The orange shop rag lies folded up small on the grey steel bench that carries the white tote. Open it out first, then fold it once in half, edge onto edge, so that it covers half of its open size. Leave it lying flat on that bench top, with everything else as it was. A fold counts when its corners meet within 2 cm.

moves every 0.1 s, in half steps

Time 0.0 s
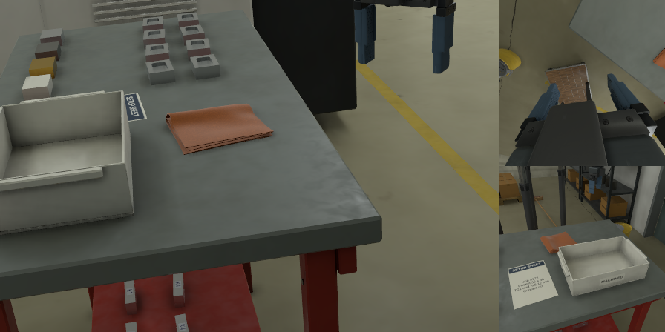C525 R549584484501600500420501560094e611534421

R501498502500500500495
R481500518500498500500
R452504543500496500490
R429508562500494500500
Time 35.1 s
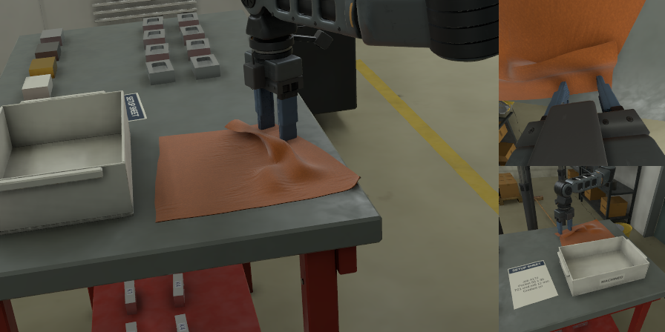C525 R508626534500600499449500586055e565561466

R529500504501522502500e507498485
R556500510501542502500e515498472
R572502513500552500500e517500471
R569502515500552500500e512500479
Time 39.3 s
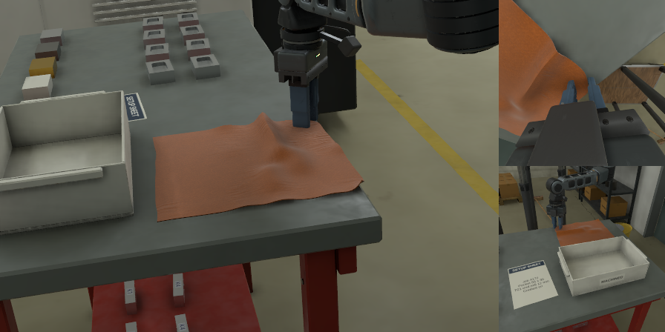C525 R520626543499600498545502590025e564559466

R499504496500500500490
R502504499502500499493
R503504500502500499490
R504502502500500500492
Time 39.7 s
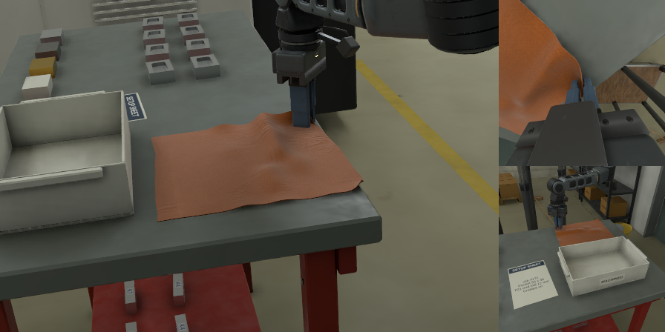C525 R519626542499600498544502590007e565559466

R504494502
R503484500500502500495e499488498
R503470500e499480496
R503464500e499478496
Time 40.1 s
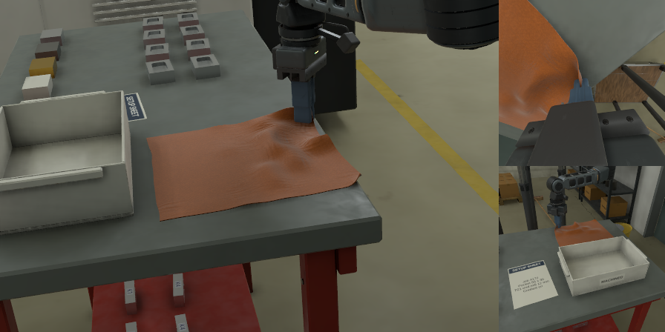C525 R519623542499600498545502589002e564557466

R501474502
R501488502
hold
hold
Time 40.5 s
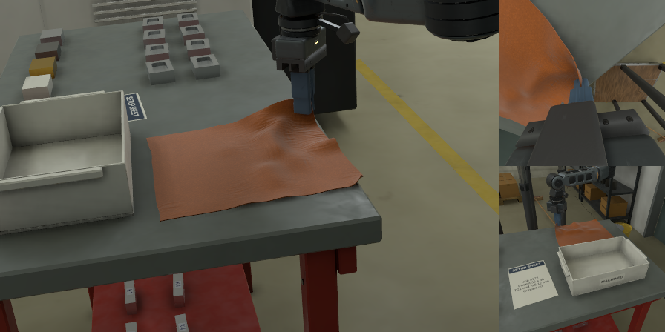C525 R519620542499600498545502589002e564555466

R496480498503514500500
R488464494503530500500
R486454490502538499500
R484456491500540500500
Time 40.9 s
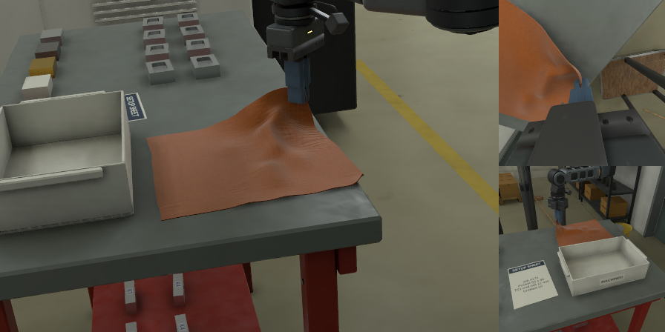C525 R517614541500600500562500578002e564553465

R481456491500540500500
R479460490500538500500e498476501
R472462488500538500500e496476505
R466464487500540500500e494474509
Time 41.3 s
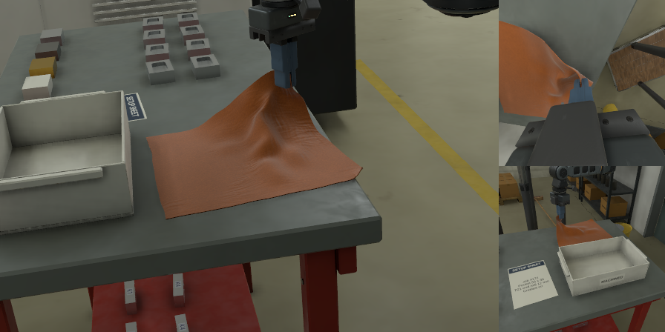C525 R511606538500600500581500558002e564548465

R461470486500540500500
R458472485500538503500
R454476486500538503500
R450480488498538501500
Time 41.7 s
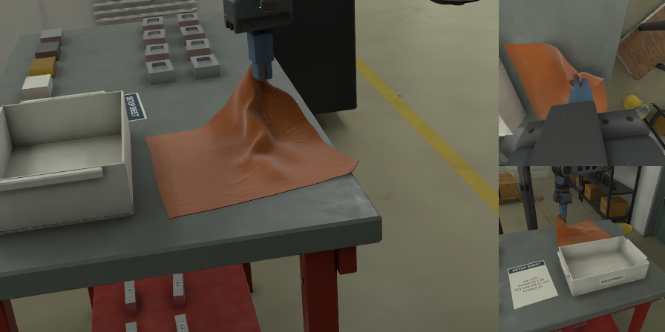C525 R503602536500600500593500537002e562544468

R449484489497538502500
R447488491497540502500
R444492493497540502500
R444498497495538503500e482488544
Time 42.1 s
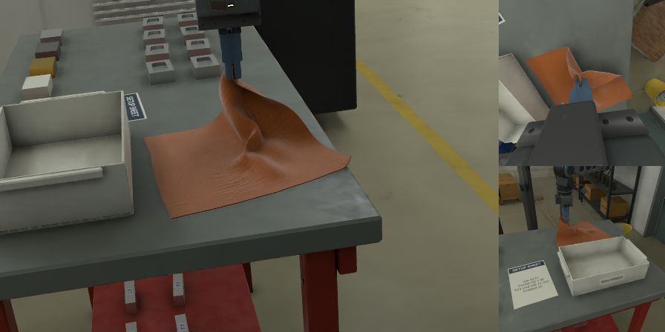C525 R490600534499600498600501506002e559544475

R446502499495538503500
R445504502495538503500
R448510502493538505500
R450514506493540505500
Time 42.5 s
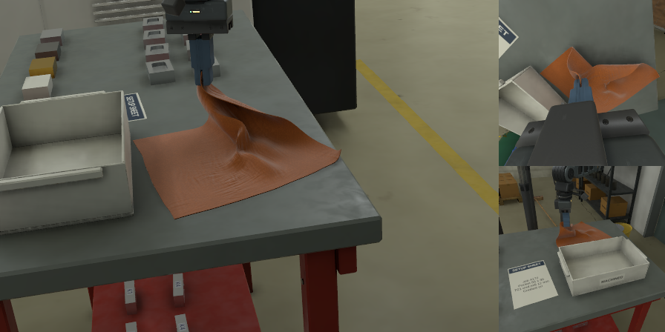C525 R479602534496600495598502479002e556543486

R453520506492540503500
R454524508494538502500
R455528509492538503500
R458534510492538503500
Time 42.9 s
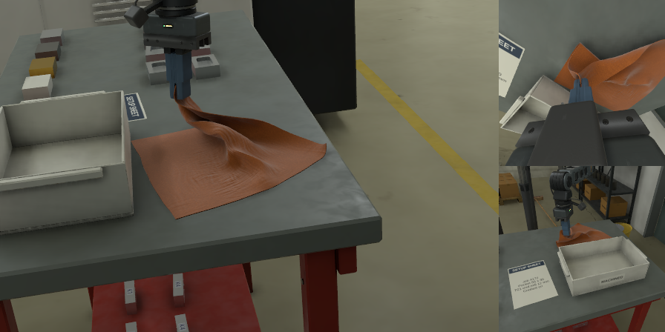C525 R469608535494599492588501453002e553546499

R464542511492536503500
R470546509492532503500
R480542507496520501500
R489536505
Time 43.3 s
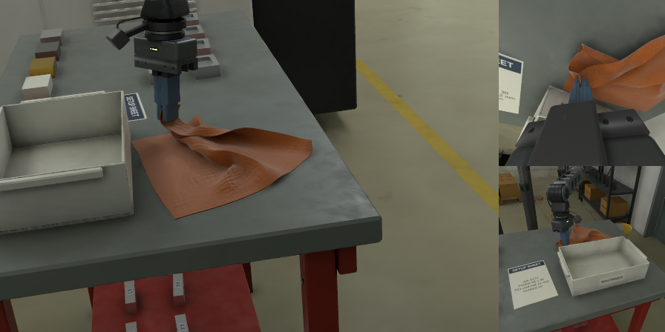C525 R463617537492599489578499438002e553551513

R494520502
R498510501
hold
hold
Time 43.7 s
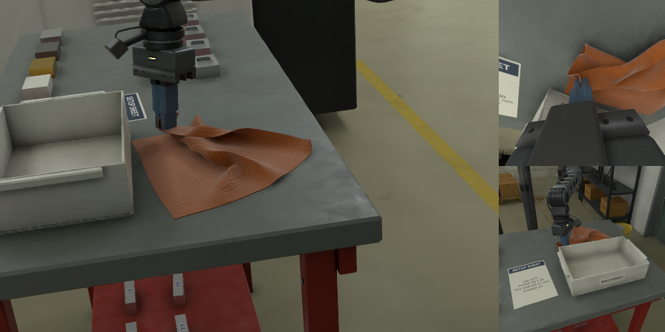C525 R462620537492599489578499438002e553553518

hold
R503504493509500499500
R501512484519500496500
R502516479519500496500
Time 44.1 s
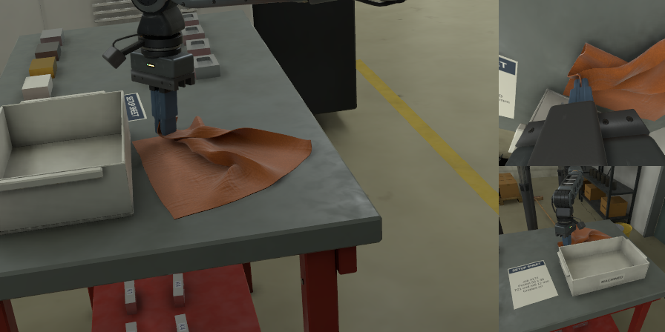C525 R462622535493600495578502438002e553554517

R502514486512502496500
R503514490504502499500
R503514498
Re500504503
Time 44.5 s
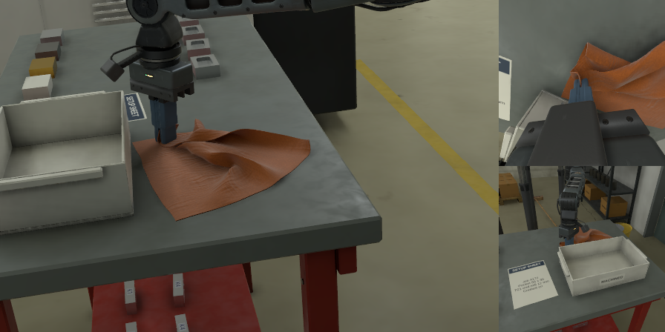C525 R462624533494600501578505438002e553556516

hold
R503508500
hold
R504506499
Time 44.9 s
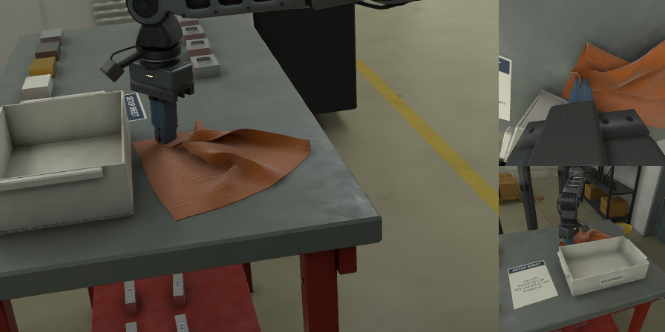C525 R462624533494600501578505438002e553556517

R511504502498504501500
R525500504498508501500
R538500505497512500500
R546500507499516498500
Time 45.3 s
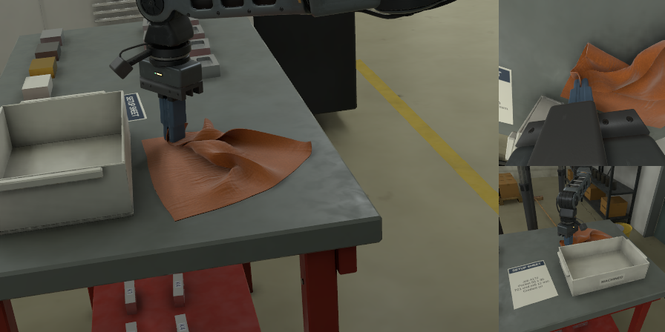C525 R466624534494600500574505433002e553556504

R548500510499518498500
R547500508500516500500e511498436
R532500507500510500500
R516496501
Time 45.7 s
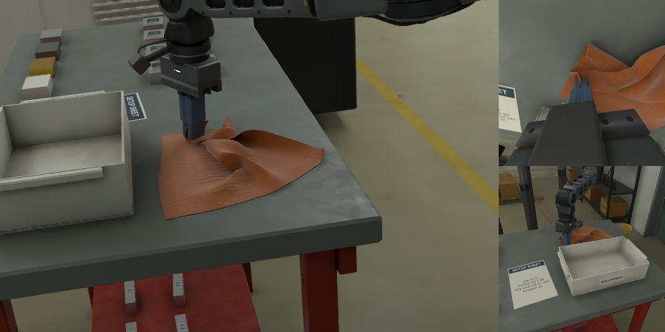C525 R473624536494600501568505426002e555556492

R511476505
R513450505
R524434510499488498500
R535432515498476494500
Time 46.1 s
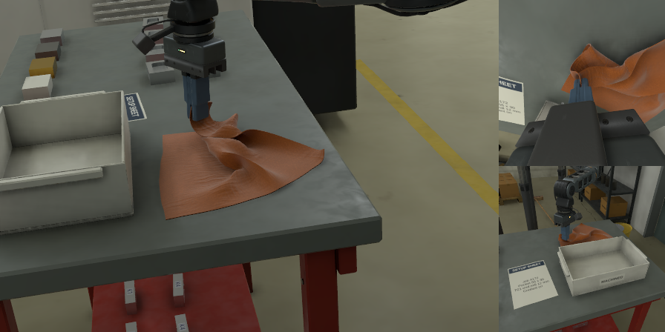C525 R477615537495600500572504430002e555552489

R547434521500470493500e500464486
R552436522500470493500e504462478
R555440520501480494500
R560448519499490496500
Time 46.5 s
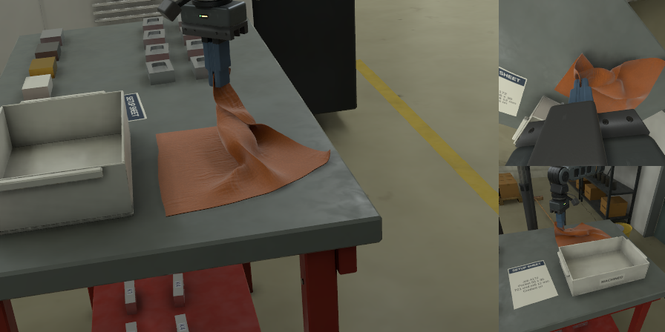C525 R487603541499600500583501444002e556545484

R556452514
R550466512
R536478506
R523484506
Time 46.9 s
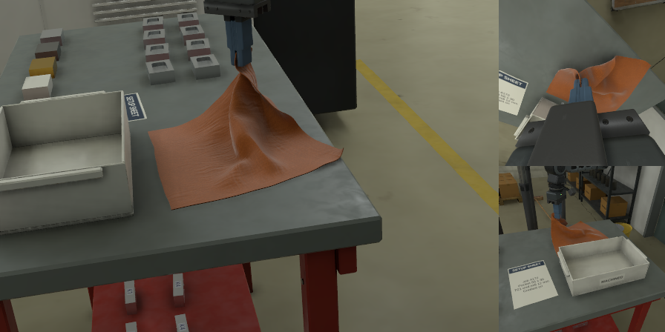C525 R496597543500600500583500444002e558542479

R512490504
R507494503
hold
R503496500
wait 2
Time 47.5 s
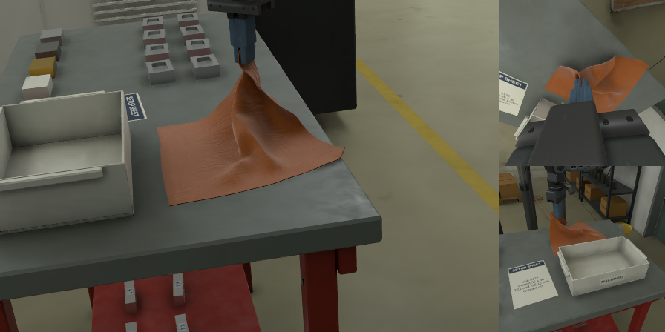C525 R496597543500600500583500444002e558541478

hold
hold
R472506505495502503500
R441518507489504505500
R429528510486504505500e479504575
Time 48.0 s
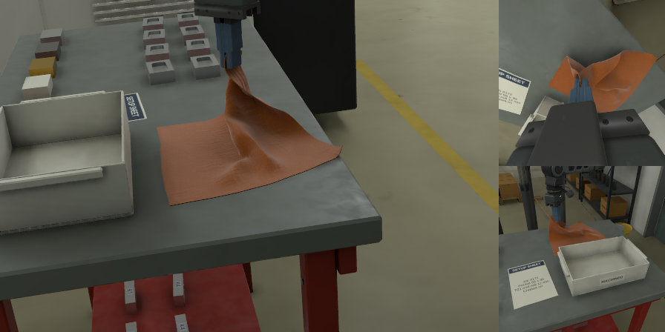C525 R489599544498600495582499443002e556542484

R432532508487504506500e479502578
R437536507487506506500
R439542506487506506500
R447544508487504506500
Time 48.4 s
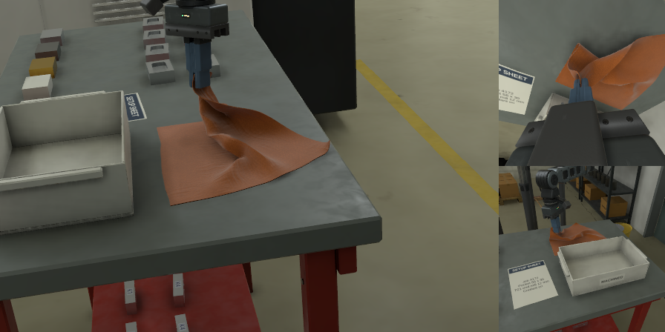C525 R477607545495599488580497440002e553544500

R453542506489504505500
R462538505491504504500
R469534505493502505500
R475530503495502503500
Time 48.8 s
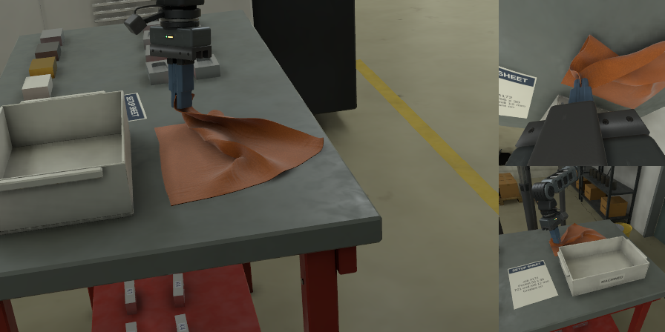C525 R468615547492598482579495439002e553550516

R480526502497502502500
R487518502497502502500
R496506501
R500500500
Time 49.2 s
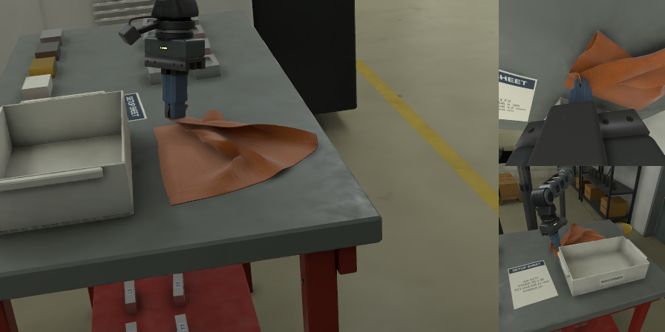C525 R465620547491597480578495438002e554553525

hold
hold
hold
hold
R496502501500500503500
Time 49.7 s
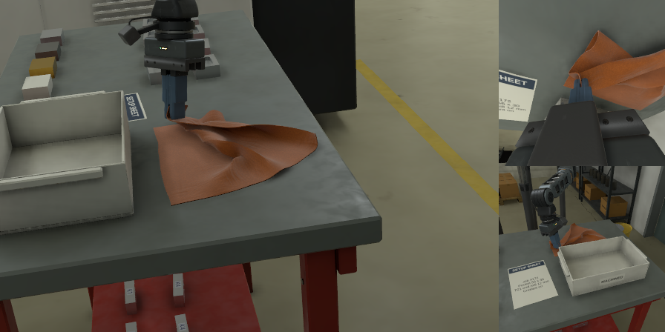C525 R464620547490597480578495438002e554553526

R490508500497498507538
R493508500
R497500500500500503500
hold
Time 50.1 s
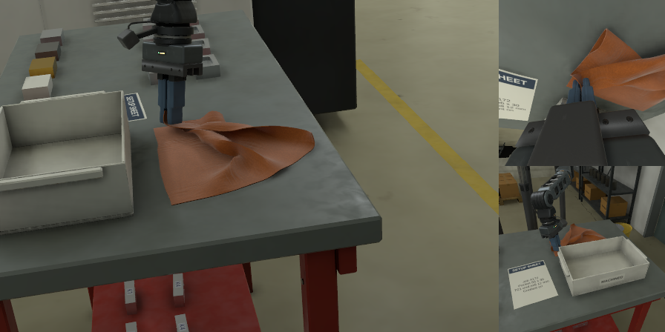C525 R463622547488597479579497438011e554554529

hold
hold
hold
hold
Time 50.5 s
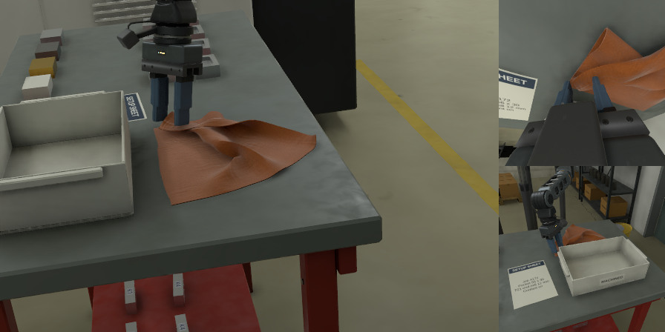C525 R463622547488597479579497438040e554554528

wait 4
R503492500500500500503
R504468499
R509442499500498500506
R519434489503492500500
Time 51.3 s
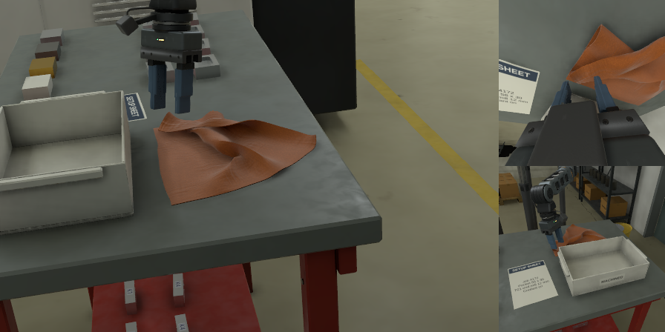C525 R463615546488597479579497439046e553551525

R535446483504484499500e495462409
R551460469507474500500e497468387
R565472464509468499500e506476379
R573480458509464499500e512486384
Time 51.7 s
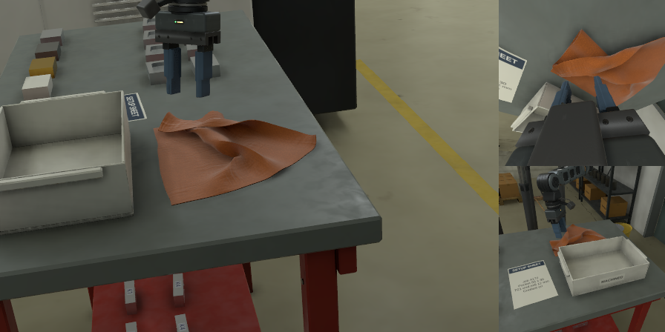C525 R474608540491598482589500455046e553544503

R575480460509464499504e521490390
R575478457509462499500e524490398
R575480457510462498505
R575480460510464498500
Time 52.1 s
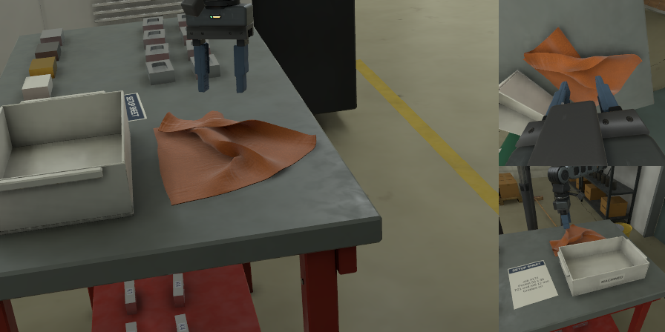C525 R489604531496599487598502480051e557542481

R573482458512464499500
R572482460512464499500e536496419
R572482460510464498503
R573480461509462499500
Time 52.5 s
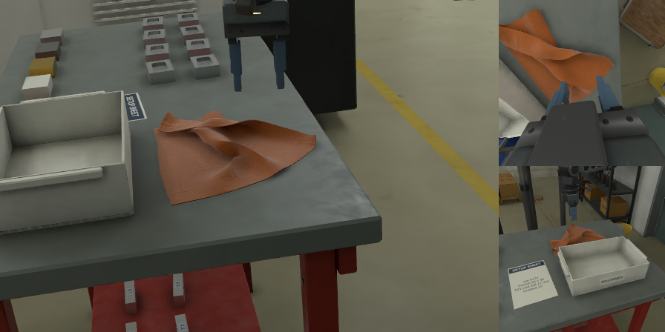C525 R503601523498600493600502506054e565542463

R570480461509464499500
R565482464509466499500
R556484468508472497500
R540488480506480498500e530498462
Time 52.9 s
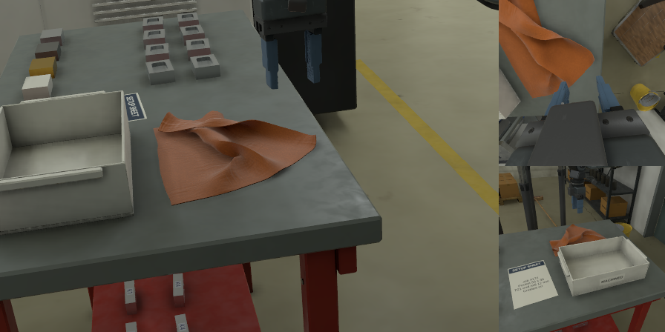C525 R514598516499600498597501526054e574543450

R525492487503488498500
R514496495502494499500
hold
R503496500
hold
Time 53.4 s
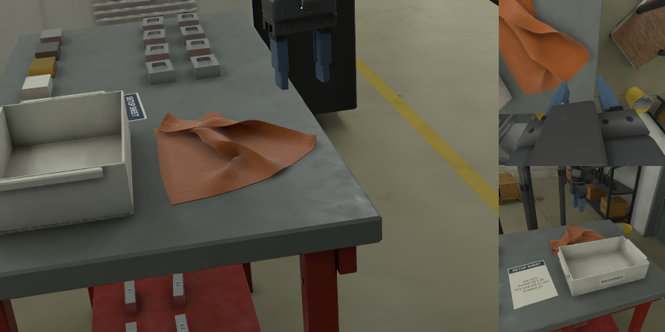C525 R518598514500600500595500532054e577542446

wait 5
R500498503
hold
hold
R503496500
R504502502
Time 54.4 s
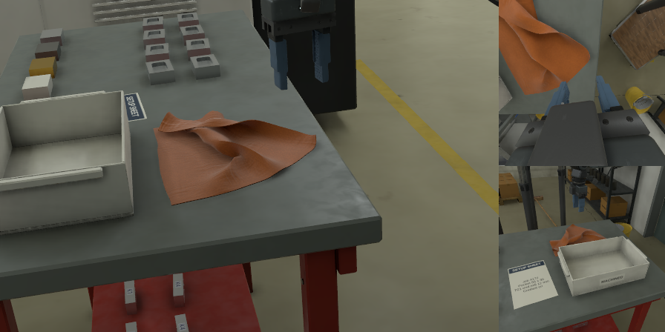C525 R517598514500600500595500531054e576542447

R505534514501508502500
R508570526500516503500
R509588530500520503500e490550514
R508586526498518501500e492542513
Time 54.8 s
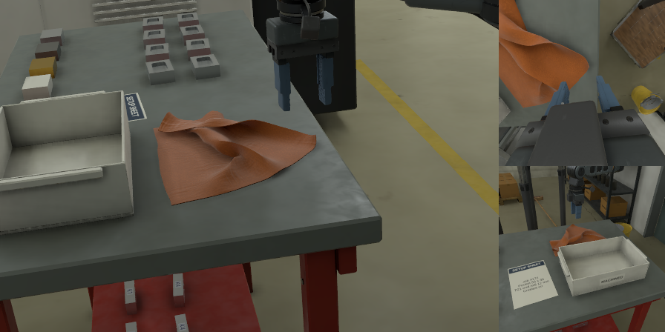C525 R519610518499600500597501522054e575550448

R504574517
R504562509
R502542503501500502500
R501530502
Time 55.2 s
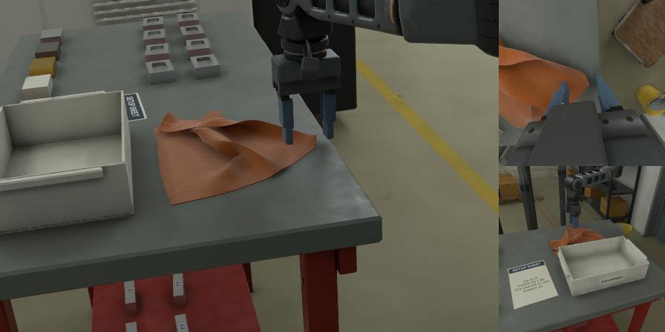C525 R519624521499600500598501518054e575557450

R501512502
hold
R503500500
hold
R501500502500500500460
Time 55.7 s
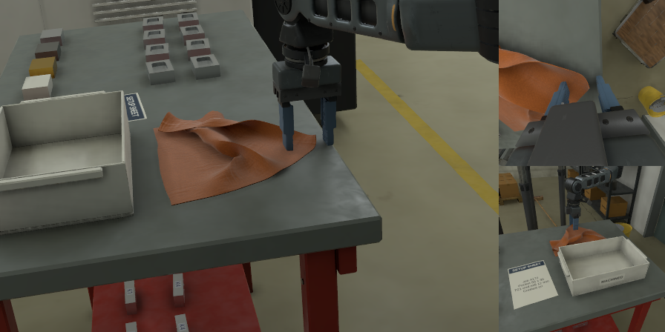C525 R519626521498600500598502518054e575558450

R497500500500500500460
R492502499500500500460
R489502498
R487502499
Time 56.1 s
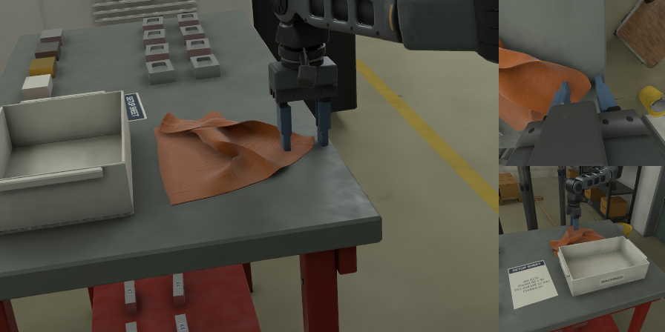C525 R517626520498600500598502518044e574558450

R487502499502500499460
R490502500500500497460
R490502500
R492502499
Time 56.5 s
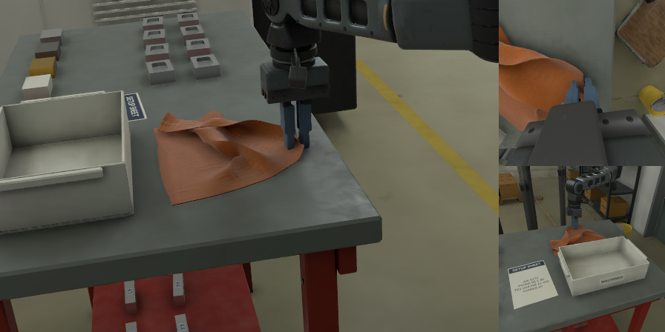C525 R515626520498600500598502518013e573558452

R494502499
hold
hold
R503500500
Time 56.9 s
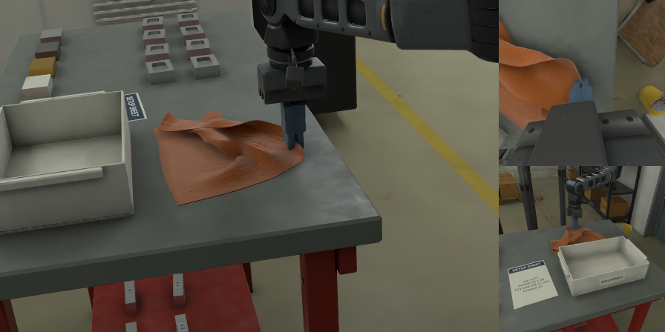C525 R514626520499600500598501518003e573558452

R503492500
R503482500
R503470500e501478494
R503464500
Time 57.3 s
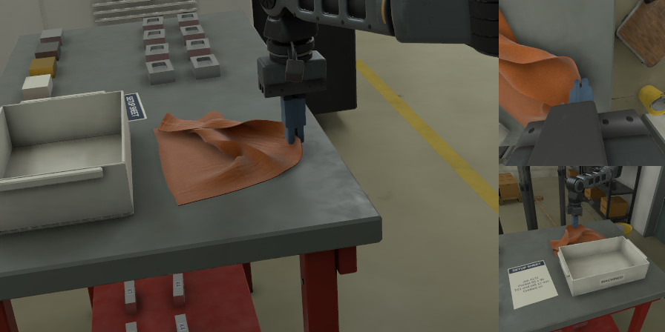C525 R514622520499600500598501518003e573557452

R503474500
hold
R501496502
hold
R500492500500498500500
R496466491500486500500
